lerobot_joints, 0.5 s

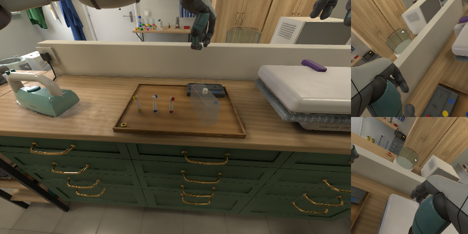R joints 149 48 -75 104 -98 96 -126, 730 -185 321, 0 0 -100, 100 0 0, 119, tips 21 -14 152, 30 130 154, 6 130 155. L joints 151 42 -97 98 84 -68 43, 827 112 201, 3 0 -100, -96 27 -3, 15, tips 24 -33 133, 25 -84 135, 8 -54 92. Torso joints 286. Camera 256 27 345, 73 24 -64, 31 -95 0
{"right_j1.pos": 148.6, "right_j2.pos": 47.8, "right_j3.pos": -74.9, "right_j4.pos": 103.9, "right_j5.pos": -98.2, "right_j6.pos": 96.5, "right_j7.pos": -125.7, "right_grip.pos": 100, "right_thumb_x.pos": 21.3, "right_thumb_y.pos": -13.5, "right_thumb_z.pos": 151.9, "right_index_x.pos": 30.0, "right_index_y.pos": 129.6, "right_index_z.pos": 153.6, "right_middle_x.pos": 5.7, "right_middle_y.pos": 130.2, "right_middle_z.pos": 154.5, "left_j1.pos": 151.3, "left_j2.pos": 42.0, "left_j3.pos": -97.4, "left_j4.pos": 97.7, "left_j5.pos": 83.9, "left_j6.pos": -68.1, "left_j7.pos": 43.5, "left_grip.pos": 13, "left_thumb_x.pos": 23.6, "left_thumb_y.pos": -33.2, "left_thumb_z.pos": 133.0, "left_index_x.pos": 25.5, "left_index_y.pos": -84.0, "left_index_z.pos": 134.9, "left_middle_x.pos": 8.3, "left_middle_y.pos": -53.9, "left_middle_z.pos": 92.3, "t1.pos": 286.2}

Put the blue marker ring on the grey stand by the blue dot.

{"right_j1.pos": 148.5, "right_j2.pos": 47.8, "right_j3.pos": -75.0, "right_j4.pos": 103.9, "right_j5.pos": -98.3, "right_j6.pos": 96.4, "right_j7.pos": -125.7, "right_grip.pos": 100, "right_thumb_x.pos": 21.2, "right_thumb_y.pos": -13.5, "right_thumb_z.pos": 151.9, "right_index_x.pos": 30.0, "right_index_y.pos": 129.5, "right_index_z.pos": 153.6, "right_middle_x.pos": 5.7, "right_middle_y.pos": 130.2, "right_middle_z.pos": 154.5, "left_j1.pos": 140.9, "left_j2.pos": 39.5, "left_j3.pos": -86.5, "left_j4.pos": 93.9, "left_j5.pos": 107.4, "left_j6.pos": -63.6, "left_j7.pos": -8.2, "left_grip.pos": 13, "left_thumb_x.pos": 23.6, "left_thumb_y.pos": -33.8, "left_thumb_z.pos": 133.1, "left_index_x.pos": 25.2, "left_index_y.pos": -84.0, "left_index_z.pos": 134.8, "left_middle_x.pos": 8.3, "left_middle_y.pos": -54.0, "left_middle_z.pos": 91.8, "t1.pos": 286.9}
